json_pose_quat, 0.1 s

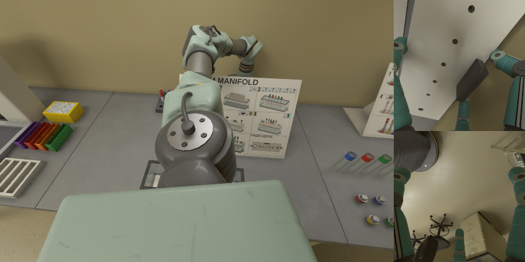R 333 -428 442, 0 0 -100, 14 -99 0, 142, tips 0 -84 145, 73 42 146, -72 42 146. L 290 750 60, 0 1 -100, -73 68 0, 100, tips 0 53 148, 71 -40 144, -39 -10 146. Base. Head 86 49. Camera 30 80 600, 5 65 -75, 100 -8 0
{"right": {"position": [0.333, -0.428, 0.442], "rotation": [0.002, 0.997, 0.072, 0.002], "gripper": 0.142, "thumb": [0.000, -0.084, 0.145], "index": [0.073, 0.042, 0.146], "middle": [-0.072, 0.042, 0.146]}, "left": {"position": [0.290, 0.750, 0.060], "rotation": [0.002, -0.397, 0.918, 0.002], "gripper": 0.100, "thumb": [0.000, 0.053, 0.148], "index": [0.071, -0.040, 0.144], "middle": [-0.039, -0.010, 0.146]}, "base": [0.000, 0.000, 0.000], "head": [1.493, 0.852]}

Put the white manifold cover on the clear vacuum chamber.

{"right": {"position": [0.333, -0.429, 0.442], "rotation": [0.001, 0.997, 0.072, 0.002], "index": [0.073, 0.042, 0.145], "middle": [-0.072, 0.041, 0.146]}, "left": {"position": [0.290, 0.750, 0.064], "rotation": [0.000, -0.397, 0.918, 0.000], "gripper": 0.085, "thumb": [0.000, 0.030, 0.145], "index": [0.016, -0.005, 0.142], "middle": [-0.003, -0.014, 0.136]}}
